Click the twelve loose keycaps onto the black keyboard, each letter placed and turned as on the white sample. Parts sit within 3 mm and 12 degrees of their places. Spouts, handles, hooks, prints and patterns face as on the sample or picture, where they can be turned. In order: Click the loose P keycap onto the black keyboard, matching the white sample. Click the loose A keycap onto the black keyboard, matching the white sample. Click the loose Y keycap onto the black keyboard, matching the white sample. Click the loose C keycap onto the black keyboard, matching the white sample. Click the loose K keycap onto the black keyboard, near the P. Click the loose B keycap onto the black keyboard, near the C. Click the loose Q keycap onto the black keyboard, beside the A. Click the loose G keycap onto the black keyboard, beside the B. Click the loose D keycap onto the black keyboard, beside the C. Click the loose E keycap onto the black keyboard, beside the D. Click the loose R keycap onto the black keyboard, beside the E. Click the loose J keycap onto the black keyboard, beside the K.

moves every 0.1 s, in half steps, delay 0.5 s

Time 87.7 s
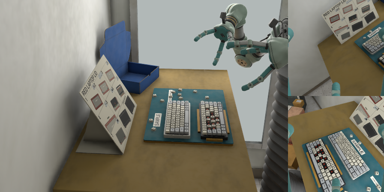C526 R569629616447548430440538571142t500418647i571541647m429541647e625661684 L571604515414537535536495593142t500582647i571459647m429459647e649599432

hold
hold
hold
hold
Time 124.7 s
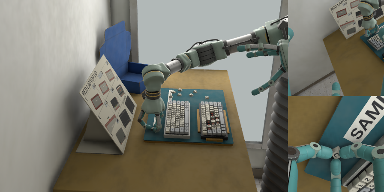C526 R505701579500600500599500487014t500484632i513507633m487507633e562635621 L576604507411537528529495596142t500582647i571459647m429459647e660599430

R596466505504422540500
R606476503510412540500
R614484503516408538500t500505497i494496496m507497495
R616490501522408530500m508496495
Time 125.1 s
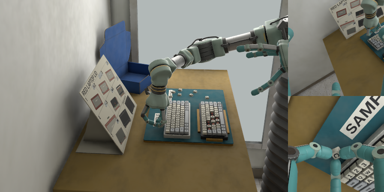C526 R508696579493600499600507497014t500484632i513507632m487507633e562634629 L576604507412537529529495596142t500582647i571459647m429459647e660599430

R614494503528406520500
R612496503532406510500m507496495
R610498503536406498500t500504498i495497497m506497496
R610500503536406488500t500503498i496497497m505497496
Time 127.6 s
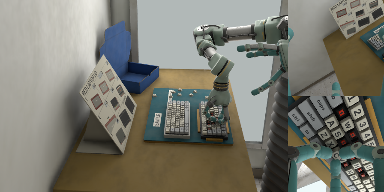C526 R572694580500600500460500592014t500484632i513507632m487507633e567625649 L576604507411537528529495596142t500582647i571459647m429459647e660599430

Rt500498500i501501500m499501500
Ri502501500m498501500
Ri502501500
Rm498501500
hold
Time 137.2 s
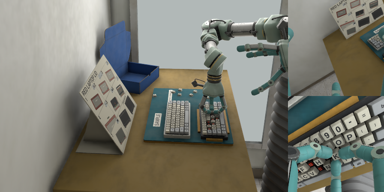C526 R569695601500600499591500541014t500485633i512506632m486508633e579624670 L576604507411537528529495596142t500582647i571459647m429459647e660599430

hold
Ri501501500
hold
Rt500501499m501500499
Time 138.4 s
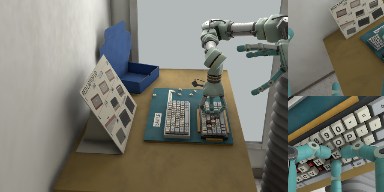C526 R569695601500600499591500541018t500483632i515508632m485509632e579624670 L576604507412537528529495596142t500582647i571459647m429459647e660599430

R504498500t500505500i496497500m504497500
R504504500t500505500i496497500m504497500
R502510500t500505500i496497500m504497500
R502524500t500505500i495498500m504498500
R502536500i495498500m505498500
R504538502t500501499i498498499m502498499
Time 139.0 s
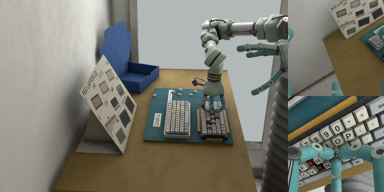C526 R569694602500600500591500542010t500488633i511507633m489507632e579623670 L576604507411537528529495596142t500582647i571459647m429459647e660599430

Rt500503498i495496497m505496497
R504536502t500505497i492495495m507495495
hold
hold
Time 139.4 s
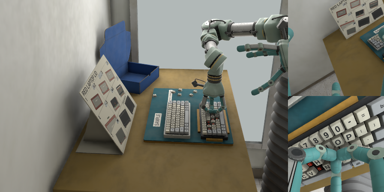C526 R569695601500600500591500542000t500493633i507505633m492505633e579624670 L576604507411537528529495596142t500582647i571459647m429459647e660599430

R506496502i494496499m505496499
R504464504500500500500t500500501i498498500m501498500
R500454514500502506500t500492502i506503502m494503502
R492456528498506516500t500487502i511506502m489506502
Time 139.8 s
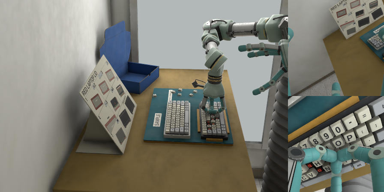C526 R569696601499600500591501541000t500494630i507505630m494504630e579624669 L576604507411537528529495596142t500582647i571459647m429459647e660599430

R480472554498510524500t500488502i511506502m489506502
R467480578498514530500t500492500i507504501
R451486602502520532500i503502500
R439490618504522530500
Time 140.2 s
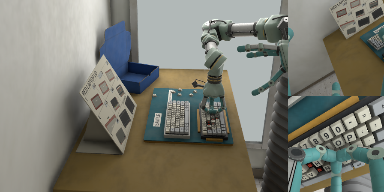C526 R569695601500600500591500542000t500493631i507504631m494504631e579624669 L576605507412537528529495596142t500582647i571459647m429459647e660600430

R433494628504524520500
R431498631504524508500
R431504631500524494500
R431512629498524482500
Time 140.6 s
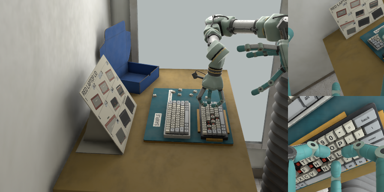C526 R566689609488599500592512537023t500480633i517509633m483510633e585619677 L576604507411537529529495596142t500582647i571459647m429459647e660599430

R435524620494522474500
R443536606492520470500
R457544580490516472500
R470546554492510478500
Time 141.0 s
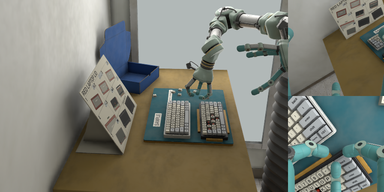C526 R554688631475597505594523524026t500479632i518510633m482510633e599613689 L576604507412537528529495596142t500582647i571459647m429459647e660599430

R486532528494506488500
hold
hold
hold
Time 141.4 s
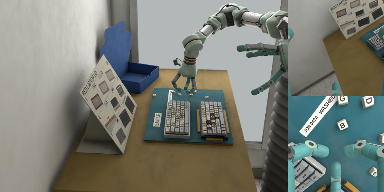C526 R543692652489599504599510511026t500479632i518510633m482510633e602611691 L576604507412537528529495596142t500582647i571459647m429459647e660599430

hold
hold
hold
R502498498
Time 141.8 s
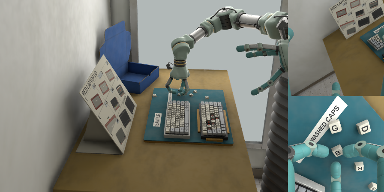C526 R539699659500600500600500506026t500479632i518510633m482510633e598614689 L575604507412537528529495596142t500582647i571459647m429459647e660599430

hold
R504496496
hold
hold
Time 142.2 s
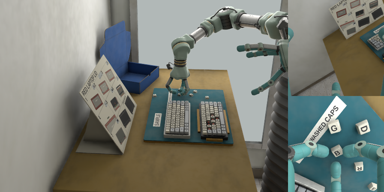C526 R540699659499600500600501506026t500479632i518510633m482510633e598614689 L576604507411537528529495596142t500582647i571459647m429459647e660599430

hold
R502506502500500498500t500504501i496498500m504498500
R504512502t500505501m505498500
R504512502t500505500i496498500m505498500
Rt500504500i495497500m505497500
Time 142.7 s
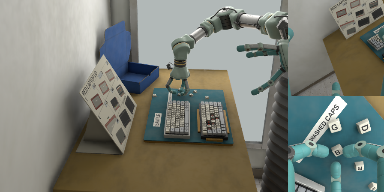C526 R540699659499600500600501506026t500479632i518510633m482510633e598614688 L576604507412537528529495596142t500582647i571459647m429459647e660599430

Rt500504500m505497500
Rt500499500i499500500m501499500
Rt500501498i497498497m503498497
R504494498t500503496i494497495m506496494
R508476488502498506500t500505497i493496495m508496494
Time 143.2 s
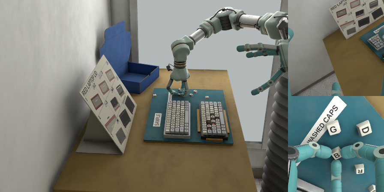C526 R540701659500600500600500506016t500484633i514508633m486508633e598614688 L576604507412537528529495596142t500582647i571459647m429459647e660599430

R516454472506496512500m507496495
R530440446508492520500t500505497
R545440418508488524500
R557450394508484528500
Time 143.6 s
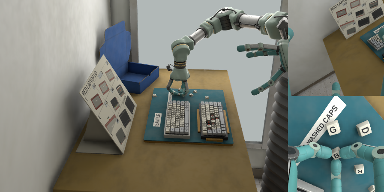C526 R540701659500600500600500506014t500484632i513507633m487507633e598614688 L576604507411537528529495596142t500582647i571459647m429459647e660599430

R563462376506482528500
R567476368502482522500
R567486366498480516500e448526462
R567492366496480506500e434528450
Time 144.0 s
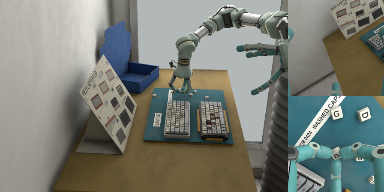C526 R543694654493600503599507509014t500484632i513507633m487507633e600612690 L576604507412537528529495596142t500582647i571459647m429459647e660599430

R567496368494480496500e422530433
R567500368496480484500
R565504370496480476500
R559508376500482472500
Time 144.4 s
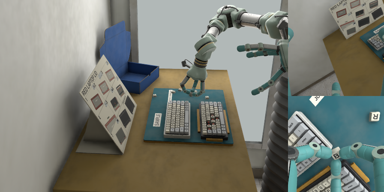C526 R552688633477597505596521520014t500484632i513507633m487507633e600612689 L576604507411537528529495596142t500582647i571459647m429459647e660599430

R551512390502484470500
R539516418504488474500
R528516446504492478500
R516512472
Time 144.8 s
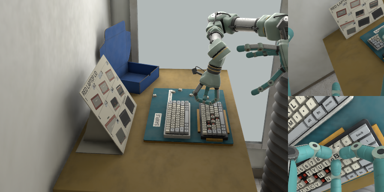C526 R563688609480598500593519530014t500484632i513507633m487507633e587617679 L576604507412537528529495596142t500582647i571459647m429459647e660599430

hold
hold
hold
hold
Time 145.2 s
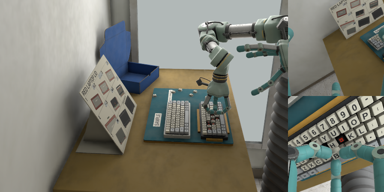C526 R571691591496600500592504539014t500484632i513507633m487507633e574624662 L576604507412537528529495596142t500582647i571459647m429459647e660599430

hold
hold
hold
R502498502
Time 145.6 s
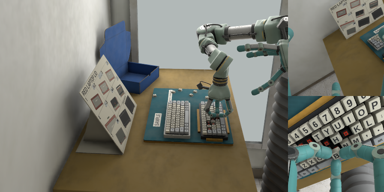C526 R573692589500600500592500540014t500484632i513507633m487507633e571626658 L576604507411537528529495596142t500582647i571459647m429459647e660599430

hold
hold
Ri494495495
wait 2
R502502500
R502508500
R502510500
R502508500
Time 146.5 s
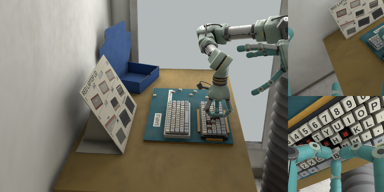C526 R573693589500600500592500540014t500484632i513507633m487507633e572626658 L576604507411537528529495596142t500582647i571459647m429459647e660599430

R502504500
hold
hold
hold
Rt500504498i495496497m505497496
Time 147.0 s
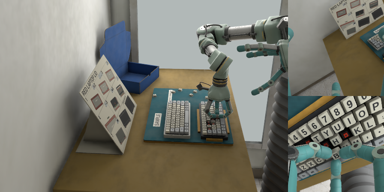C526 R573694589500600500592500540014t500484632i513507632m487507633e572626658 L576604507411537528529495596142t500582647i571459647m429459647e660599430

Rt500501499i498499499m502499499
Rt500499500i501500500m499500500
Rt500498500i502501500m498501500
hold
hold
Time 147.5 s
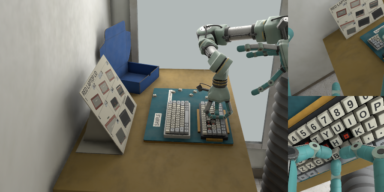C526 R573695589500600500592500540014t500484632i513507632m487507633e572627658 L576604507411537528529495596142t500582647i571459647m429459647e660599430

Rt500501500m499501500
Rt500501500
hold
hold
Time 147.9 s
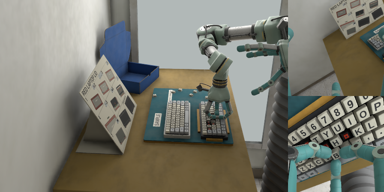C526 R573695589500600500592500540016t500483632i514507633m487507633e572627658 L576604507411537528529495596142t500582647i571459647m429459647e660599430

R502494502t500505500i495498500m505497500
R504492502
R504494502498500500500t500505500i495498500
R504498502t500504500i495497500m505497500
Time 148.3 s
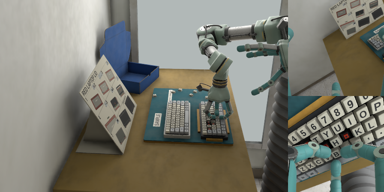C526 R573695589500600500592500540018t500482633i515508633m485508633e572627658 L576604507411537528529495596142t500582647i571459647m429459647e660599430

R502504502t500504500i496497500m505497500
R502510500t500505500i495497500m505497500
R502524500t500505500i496497499m505498499
R502538500t500503500i498499500m502499500
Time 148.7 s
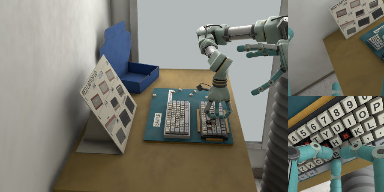C526 R573694589500600500592500540011t500486633i512507633m488507633e572627658 L576604507412537528529495596142t500582647i571459647m429459647e660599430

R502540500t500502498i496498497m504497497
Rt500504498i493496496m507496496
Rt500505497i491495495m508494495
R502534502m508495497
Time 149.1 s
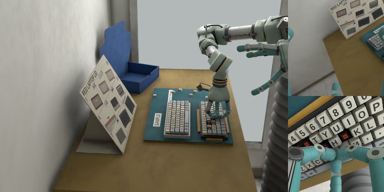C526 R573695589500600499592500540001t500491633i507504633m493504633e572627659 L576604507411537528529495596142t500582647i571459647m429459647e660599430

Rt500504500i492496498
R504526504
R504496504t500499501i497498500m502498500
R504466506t500492502i505503502m494503502
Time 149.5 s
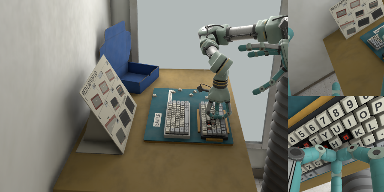C526 R573696589499600499592501539000t500493630i508504631m494504630e573628659 L577604507411536528529495596142t500582647i571459647m429459647e660599430

R500456516500500502500t500486504i511507503m488506503
R498458530498502508500i511507502m488507502
R496472560498502514500t500493500
R491480590498504516500t500498499
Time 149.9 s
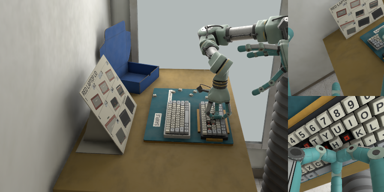C526 R573696589499600499592501539000t500494629i507504629m495504629e572628659 L576604507411537529529495596142t500582647i571459647m429459647e660600430

R485484618500504518500i501501500
R479490636502506516500
R477494646506506514500
R475496650508506510500
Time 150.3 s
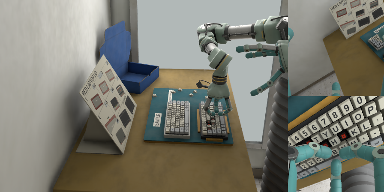C526 R572692590499600499592501540015t500483633i513507632m488507632e573625661 L575605506412537528529495596142t500582647i571459647m429459647e660599430

R477498650508506502500
R477502648506504496500
R475508648502506490500
R475514646500506488500
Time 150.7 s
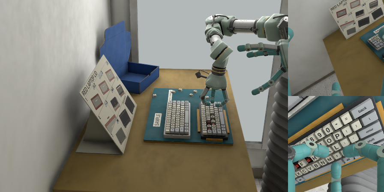C526 R570688609489599499592511537026t500479632i518510633m482511633e586618678 L576604507411537529529495596142t500582647i571459647m429459647e660599430

R475526636496506486500e548480524
R479536620494504484500e526496512
R485546590494502486500
R490546560496502490500
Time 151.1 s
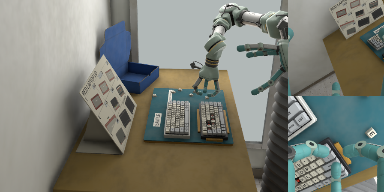C526 R565689636486599504593512535026t500479632i518510633m482511633e605609693 L576604507412537528529495596142t500582647i571459647m429459647e660599430

R496532530
R500514512
R502502502500500500500
R504498500
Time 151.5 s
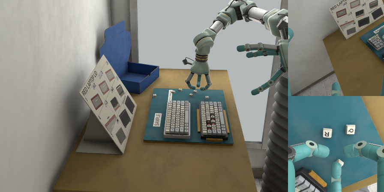C526 R561693660495600502595504531026t500479632i518510633m482511633e615605697 L576604507412537528529495596142t500582647i571459647m429459647e660599430

hold
R502498500t500504500i496498500m504498500
R502504500t500505500i496497500m504497500
R502508500500502500500t500505500i496497500m504497500
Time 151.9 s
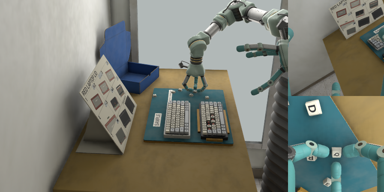C526 R560700668500600500595500530026t500479632i518510633m482511633e614606697 L576604507412537528529495596142t500582647i571459647m429459647e660599430

Rt500504500i495497500m504497500
Rt500504500i495498500m504498500
Rt500498500i495498500m505498500
Rt500500499i497498497m502499498
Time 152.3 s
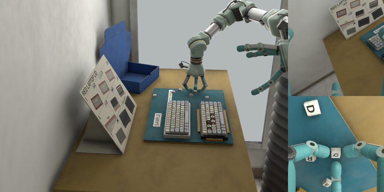C526 R560700668500600500595500530022t500481632i516510633m483510633e614606697 L576604507412537528529495596142t500582647i571459647m429459647e660599430

Rt500503497i494497495m505497495
R502496496500498500500t500505497i492496493m507496494
R504478486500490500500i493496494
R504456468500480500500
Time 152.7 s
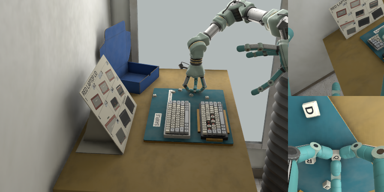C526 R560701668500600500595500530014t500485633i513507633m486508633e613606697 L576604507412537528529495596142t500582647i571459647m429459647e660599430

R504440434500460500500i493496495
R503438402500440500500
R505450370500418500500
R505462350500406500500
R505476338500398500500
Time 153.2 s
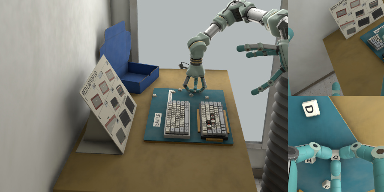C526 R560700667500600500595500531014t500484632i513507633m487507632e613606697 L576604507412537528529495596142t500582647i571459647m429459647e660599430

R505484336500396500500
R507492336500396502500e389544417
R507494336500396502500
R507496336498396500500
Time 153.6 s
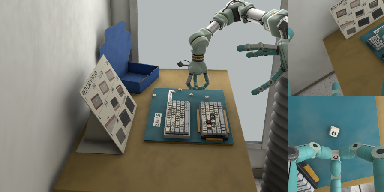C526 R560691653500600500581500559014t500484632i512507633m487507632e610607695 L576604507411537528529495596142t500582647i571459647m429459647e660599430

R507498334498396500500
R507500336500396500500
R507502338500398502500
R507508350500406500500
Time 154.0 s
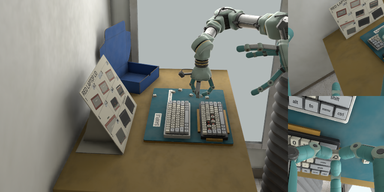C526 R560688625500600500531500595014t500484632i512507633m487507632e593614685 L576604507412537528529495596142t500582647i571459647m429459647e660599430

R505512368498416500500
R505516400498436500500
R504516434498458502500
R504512468500478500500
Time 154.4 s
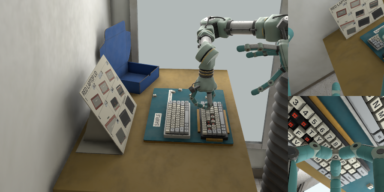C526 R561688596500600500469500595014t500484632i512507633m487507632e574620664 L576604507411537528529495596142t500582647i571459647m429459647e660599430

hold
R502500498
hold
hold
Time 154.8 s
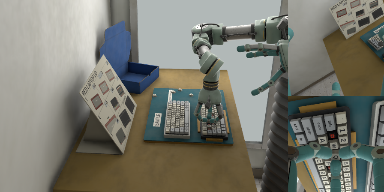C526 R561690574500600500429500571014t500484632i512507633m487507632e563621642 L576604507411537528529495596142t500582647i571459647m429459647e660599430

R500504500498502502500
R500510500
R500512500
R502510500500502500500
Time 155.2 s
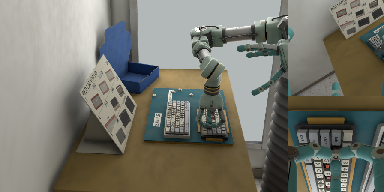C526 R561692568500600500420500560014t500484632i512507633m487507632e562622637 L576604507411537528529495596142t500582647i571459647m429459647e660599430

hold
Ri494495495m506496496
hold
hold
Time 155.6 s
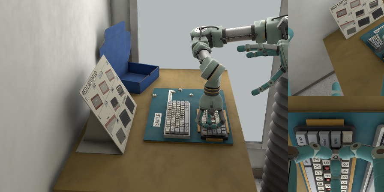C526 R561694568500600499420500560014t500484632i512507633m487507632e562623637 L576604507411537528529495596142t500582647i571459647m429459647e660599430

Rt500503499i497498498m503498498
Rt500500499i499500500m500500501
Rt500498500i501501500m499501500
Rm498501500
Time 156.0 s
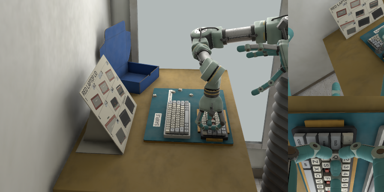C526 R561695568500600500421500561014t500484632i513506633m487507632e562624637 L576604507411537528529495596142t500582647i571459647m429459647e660599430

Ri503502500
Rm499501500
Ri501501500
hold
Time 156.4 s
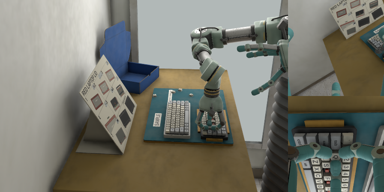C526 R561695568500600500421500561014t500484632i513507633m487507633e562624637 L576604507411537528529495596142t500582647i571459647m429459647e660599430

hold
hold
hold
hold
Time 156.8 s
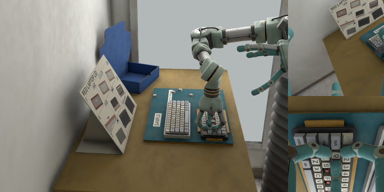C526 R561695568500600500421500561018t500482632i515508633m485508633e562624637 L576604507411537528529495596142t500582647i571459647m429459647e660599430

hold
hold
R500494504t500505500i495498500m504498500
R500490506
